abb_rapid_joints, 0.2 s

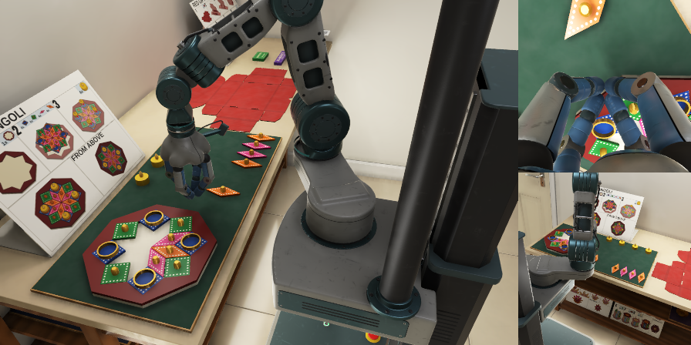R joints 62 -87 6 125 0 49 -68, 412 -19 76, 0 0 -100, -4 100 0, 8, tips 0 -14 159, 13 0 159, 0 13 159, -13 0 159. Torso joints 529. Base. Camera 7 636 665, 27 -76 -59, -95 -31 -4
MoveAbsJ [61.6,-86.7,5.7,125.4,0.3,48.9,-67.5], vmax, fine, tool0;
g_MoveTo 8.2;
Set_thumb [0.0,-13.7,159.0];
Set_index [13.4,0.0,158.7];
Set_middle [0.0,13.5,158.6];
Set_ring [-13.4,0.0,158.8];
Set_torso [529.4];
Set_base [0.0,0.0,0.0];

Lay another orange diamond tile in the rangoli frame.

MoveAbsJ [64.0,-86.7,3.6,127.7,0.3,48.8,-69.9], vmax, fine, tool0;
g_MoveTo 22.5;
Set_thumb [0.0,-20.5,157.7];
Set_index [19.2,0.0,156.9];
Set_middle [0.0,19.8,157.2];
Set_ring [-18.4,0.0,157.7];
Set_base [0.2,0.0,0.0];
